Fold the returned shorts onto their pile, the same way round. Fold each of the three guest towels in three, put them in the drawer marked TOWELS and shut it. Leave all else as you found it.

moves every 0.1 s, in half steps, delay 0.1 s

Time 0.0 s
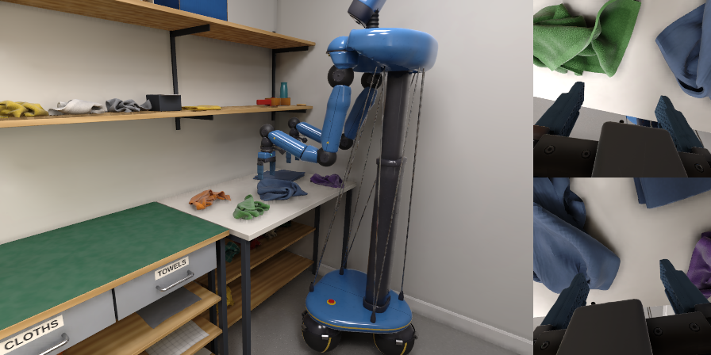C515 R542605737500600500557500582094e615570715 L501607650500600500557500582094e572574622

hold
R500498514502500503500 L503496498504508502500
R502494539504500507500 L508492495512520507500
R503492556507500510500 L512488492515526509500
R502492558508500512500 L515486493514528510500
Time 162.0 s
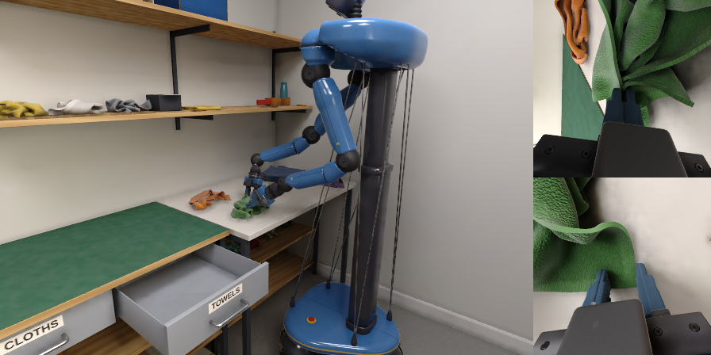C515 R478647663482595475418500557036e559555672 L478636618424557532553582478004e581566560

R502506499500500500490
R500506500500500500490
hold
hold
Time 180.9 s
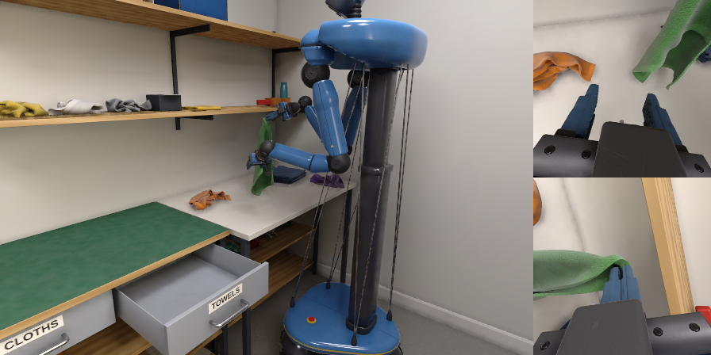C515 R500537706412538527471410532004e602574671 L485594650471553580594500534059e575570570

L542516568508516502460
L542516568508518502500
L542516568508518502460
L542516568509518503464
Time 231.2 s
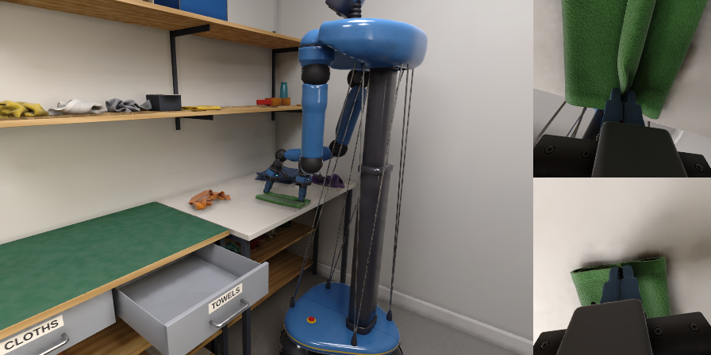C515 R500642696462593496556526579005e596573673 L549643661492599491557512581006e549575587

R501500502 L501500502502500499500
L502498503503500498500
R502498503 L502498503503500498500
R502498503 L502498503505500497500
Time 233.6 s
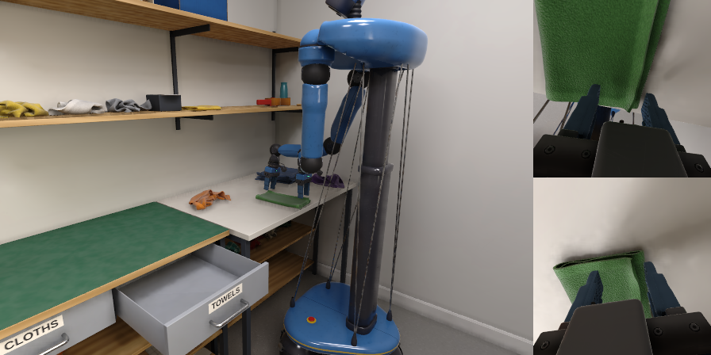C515 R505639700484599494557514581056e589570676 L552639667501600500558500582056e549575587

R502516499497500499500 L501512502
R500514500497500499500 L501512502
R503516501 L501512502
R500514500497500499500 L501512502
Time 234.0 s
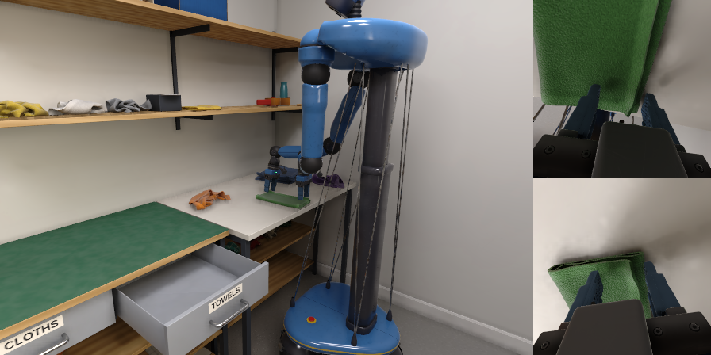C515 R505642700485599493557515581056e588570677 L552642667501600500558500582056e549575588

R502514499 L501512502
R502512499499498498500 L501512502
R500508500499498498500
L500502500
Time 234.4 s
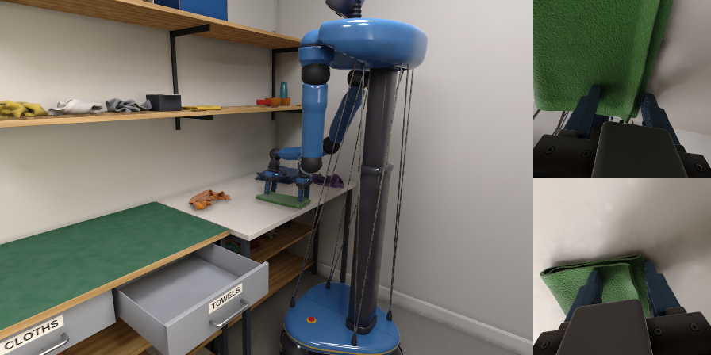C515 R505646700486599491557515581056e587570677 L552645668501600500558500582056e549575589

hold
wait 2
R500502500 L500502500
R500504500 L500504500
hold
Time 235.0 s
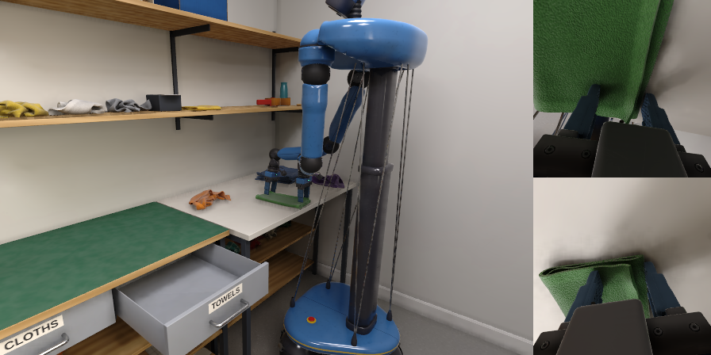C515 R505646700486599491557515581056e586569678 L552645668501600500558500582056e549574589

R500504500 L500502500
L500504500
R500504500500500500495 L500504500500500500495
R499504498
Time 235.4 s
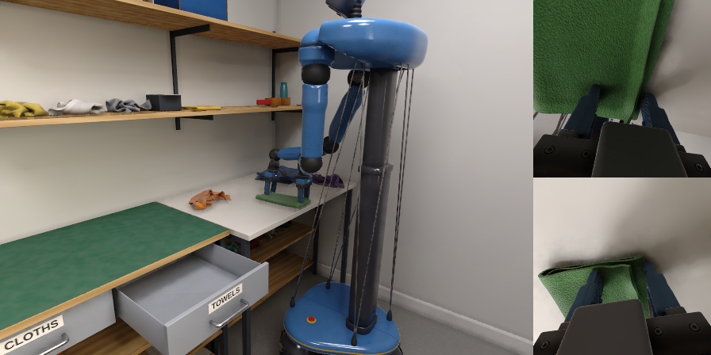C515 R505646700486599491557515581056e586569678 L552646668501600500558500582056e549574589

R498504497500500500490 L499502498500500500490
R498504497500500500490 L498504497
R498504497498500501490 L498504497500500500490
R500504496 L498504497
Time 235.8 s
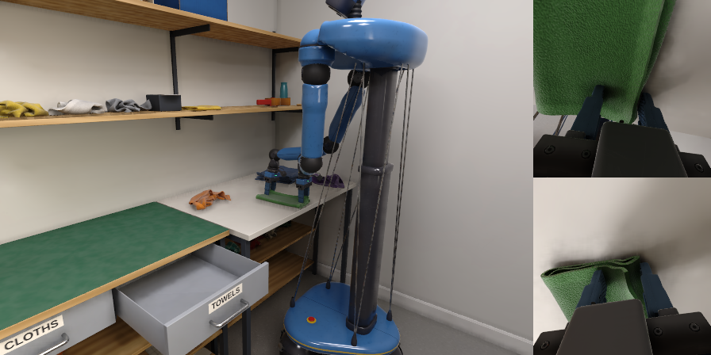C515 R505646699486599491557515581046e586569678 L552646668500600500558500582046e549574589

R500504496 L498504497500500500496
R497504495500500500496 L497504495
R497504495500500500493 L497504495500500500496
R498504497 L497504495
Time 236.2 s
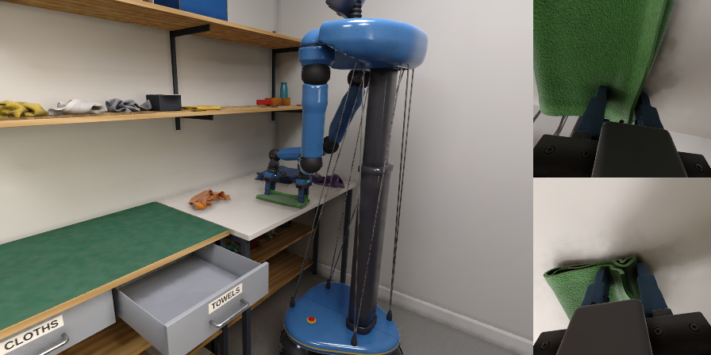C515 R504647699485598491557516581038e586569678 L551646667500600500558500582038e549575588

R498504497500502500496 L497504495500500500495
R498504497
R498504497499500498496 L498504497501500497496
R498504497 L497506495
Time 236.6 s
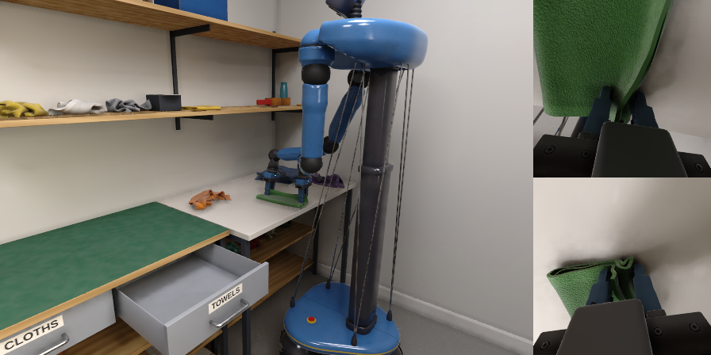C515 R504647698485598491557516580030e585569677 L551646667500600500558500582029e549575588

R498506497502500499495 L497506495500500500496
R498504497 L497504495
R498504497500500500495 L497504495500500500495
R498506497 L496506493
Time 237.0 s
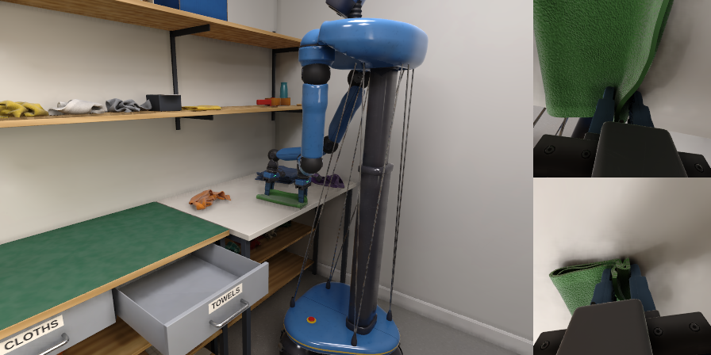C515 R503647697486599491557515581022e585569677 L551646666500600500558500582022e549575587

R498504497500500500495 L497506495499498498495
R498504497 L497504495
R498506497500500500492 L497504495500500500492
R498506497500500500492 L497506495500500500493
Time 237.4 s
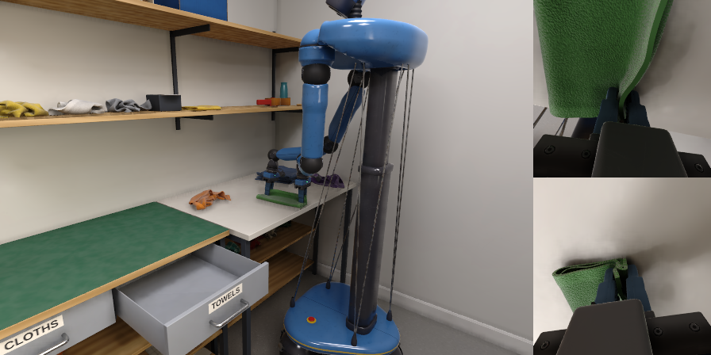C515 R503646697485599491557516581015e585569677 L550646665500600500557500582015e549575586

R498506497502500499494 L498506494500500500495
R498506497500500500494 L498504494497500499495
R499506498500500500494 L498506494497500499495
L498506497
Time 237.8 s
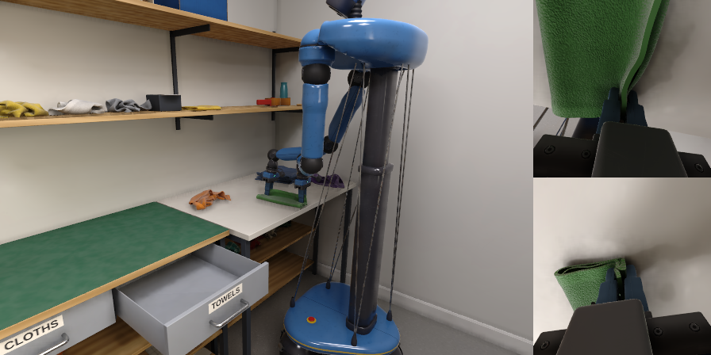C515 R503646696485599491557516581012e584569677 L550646665500600500558500582010e549575586

hold
hold
hold
hold
R496486493 L495486489
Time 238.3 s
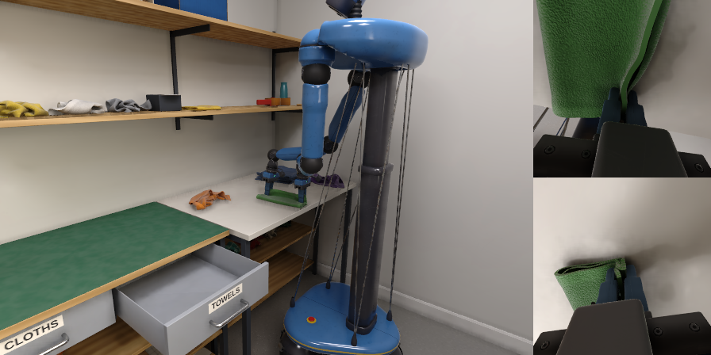C515 R503646696485599492557515581012e584569677 L550646665500600500557500582010e549575586

R491466487 L492466484
R489458483 L489458483
R490454485 L489456483500502500500
R493456490498504501500 L488458482500506500500
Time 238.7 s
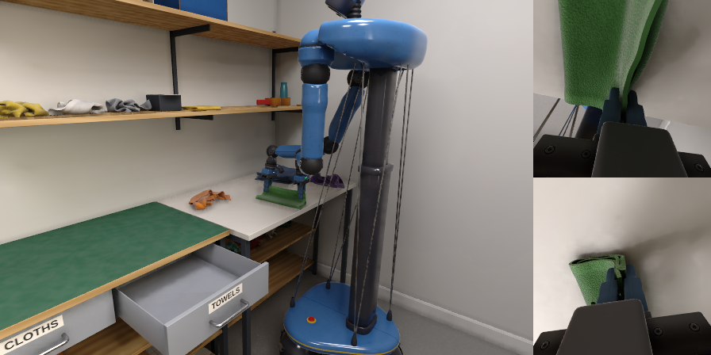C515 R501639694486599492557515581011e585569676 L548639662500600500558500582010e549575583

R496460493498508501500 L485462481499508503500
R497464495498510501500 L483464478499510503500
R495464496498512501500 L483464478499512503500
R495462496498512501500 L481462479499512503500
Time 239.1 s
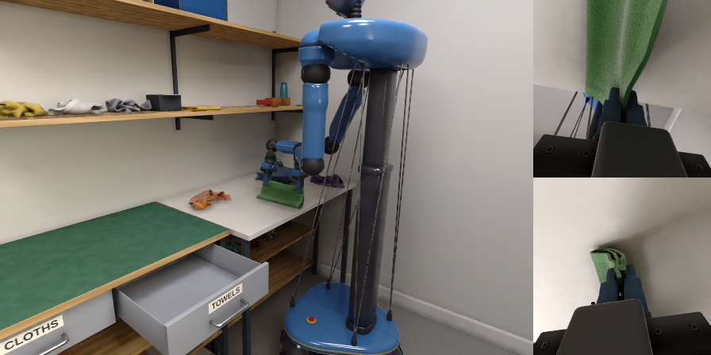C515 R500630692484598492562516577011e586569675 L544630657499600500563500578010e549575578

R498464497500512500500 L480464477498514501500
R505470504500518500500 L477470479499520503500
R512478511498526501500 L475478483499524506500
R517480515497530502500 L475482483499528506500
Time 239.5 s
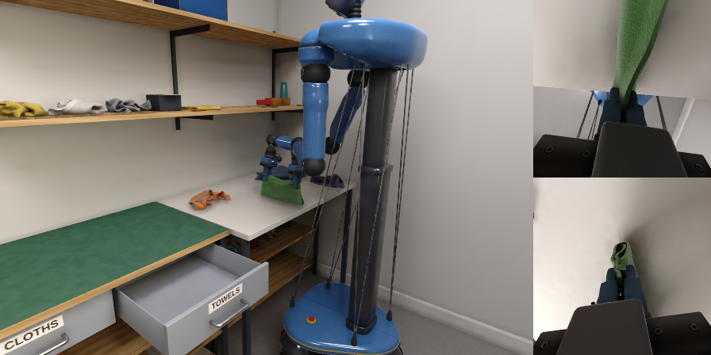C515 R500623692483598493571517569011e586570675 L539623652497600500572502569009e550574574

R518480517497530502500 L472480482499530506500
R517482515498528501500 L472480482499530506500
R517482515498528501500 L472480482499528506500
R517480515498528501500 L472482482499528506500
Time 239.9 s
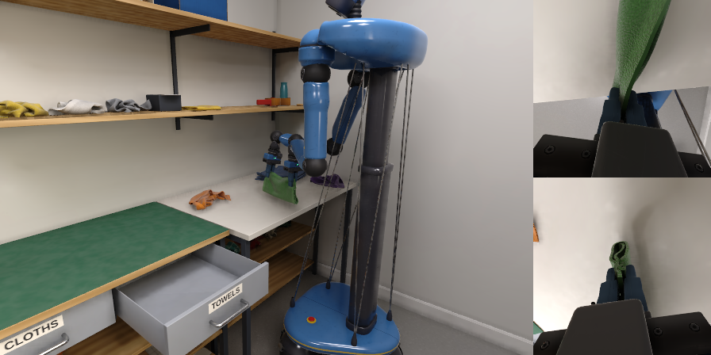C515 R504619696481598496584519551011e590571674 L533619649494600501585505552009e551574571

R519480514498528501500 L470482484499530506500
R522486512498532501500 L467484490499532506500
R528490510498534501500 L466490496499534506500
R530492509498534501500 L464492500497534507500
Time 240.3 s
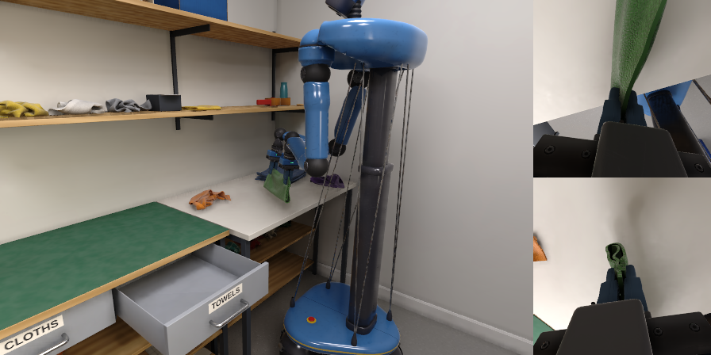C515 R509615699479598499594521527011e596572673 L525615646490599502596509528009e552574569

R532492508498536501500 L464490500498536508500
R532492508499536503500 L464490500500536507500
R530492506498534504500 L462492501499534506500
R529490508497534502500 L464492500499534506500
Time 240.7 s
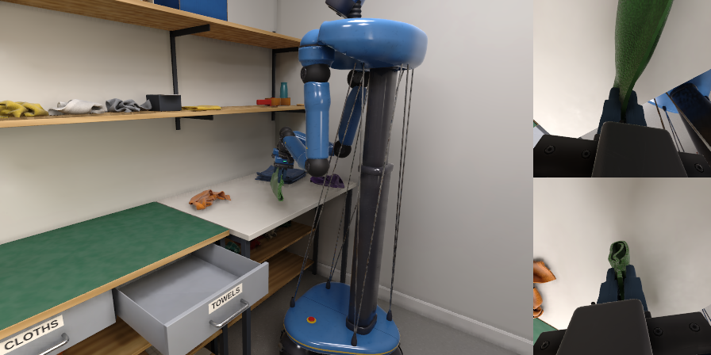C515 R515613701477597504597522505011e601574672 L518613646486599504599514505009e553574570

R529492508498536501500 L464492500500536507500
R530494502498536501500 L464494507500536507500
R530496495498534501500 L467496515499534506500
R528498491498532501500 L469496518499534506500
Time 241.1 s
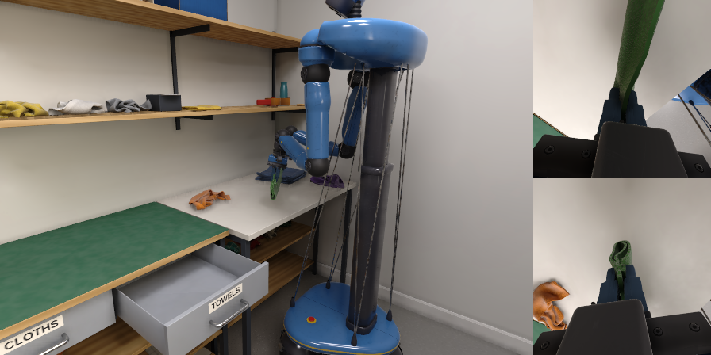C515 R522612701478597508595523479011e607574670 L510612647484598508596518479009e554574572

R527498490498534501500 L469496518500534507500
R528498491498534501500 L466496517500534507500
R528496491497534502500 L468498516497534507500
R528496491497534502500 L469496518499534506500
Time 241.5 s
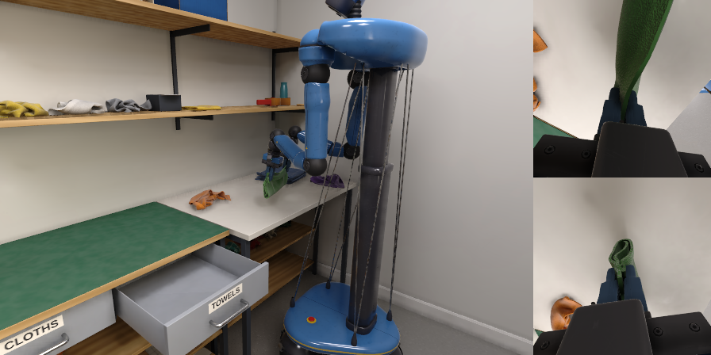C515 R528611699479597512586524455011e613575668 L503611651482598512587522455009e552575576

R526498493498532501500 L470496517499532506500
R516498495498520501500 L482498509500520504500
R506498498500508500500 L492498503499508503500
hold
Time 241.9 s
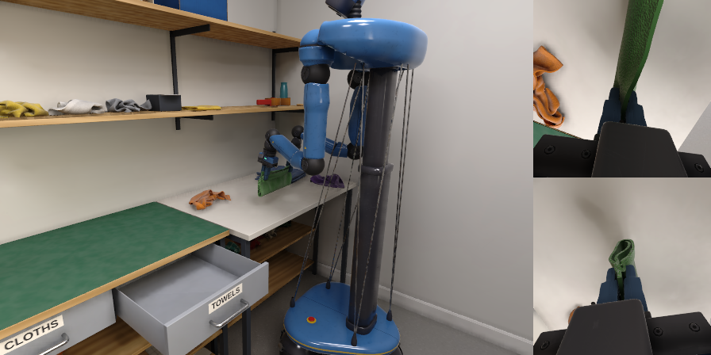C515 R533611698481597514576524440011e617575666 L497611653481597515576524440009e550575580

hold
L502500499
hold
hold
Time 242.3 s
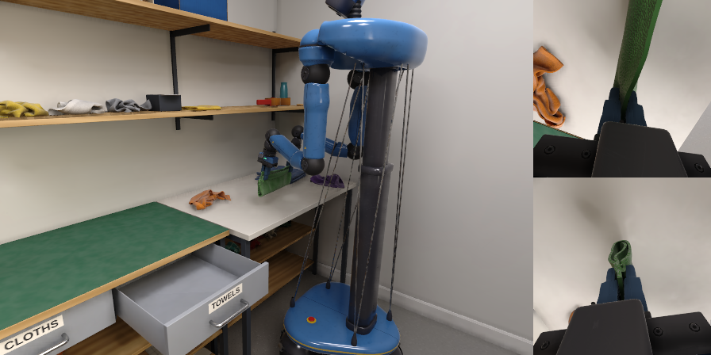C515 R533611698481597515576524440011e617575666 L497611653481597514576524440009e550575580

hold
hold
hold
hold
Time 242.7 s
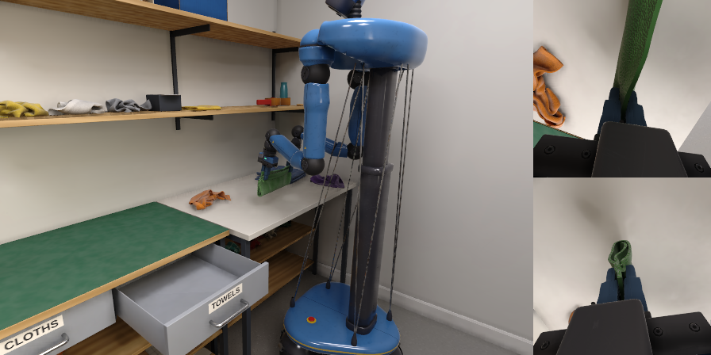C515 R533611698481597515576524440011e617575666 L498611653481597515576524440009e550575580

hold
hold
hold
hold
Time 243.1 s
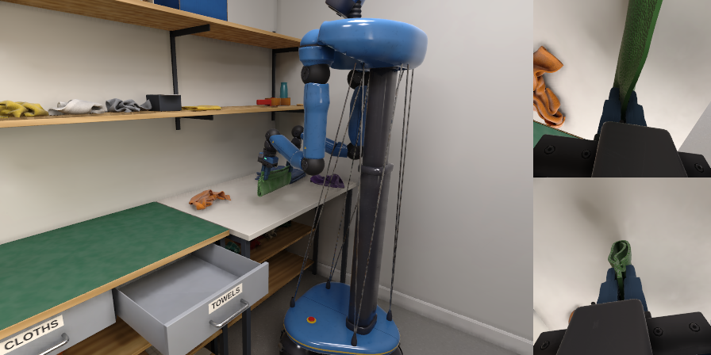C515 R533611698481597515576524440011e617575666 L498611653481597515576524440009e550575580

hold
hold
hold
hold
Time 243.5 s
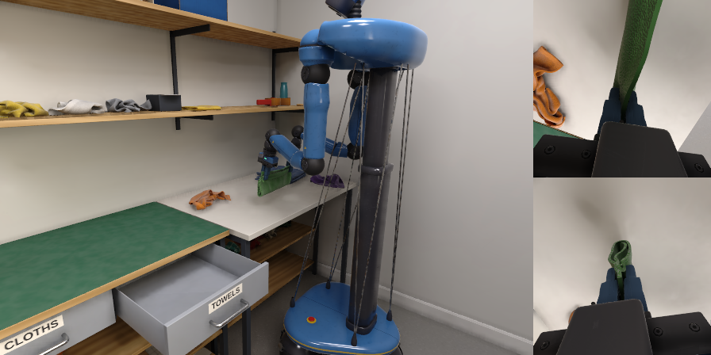C515 R533611698481597515576524440011e617575666 L498611653481597515576524440009e550575580

hold
hold
hold
B499501500
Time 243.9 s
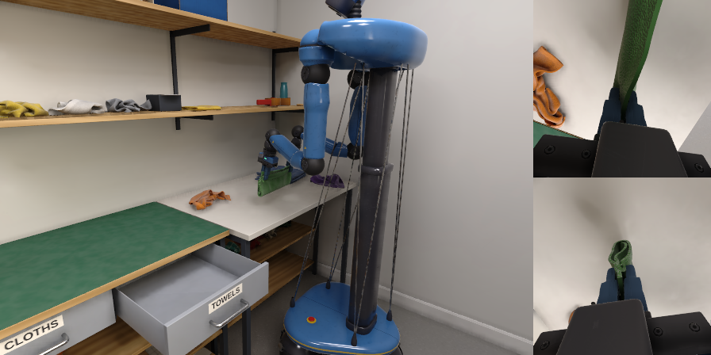C515 R533611698481597515576524440011e617575666 L498611653481597515576524440009e550575580

B495505500
B490511500
B485517500
B481521500
